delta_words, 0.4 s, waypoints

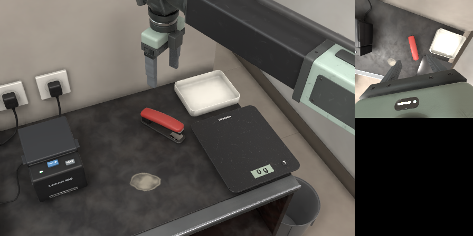R -13 713 808, 0 100 0, 58 0 81, 80. Camera 1737, 2 74 67, 100 -3 0

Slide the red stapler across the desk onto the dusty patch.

R down 108
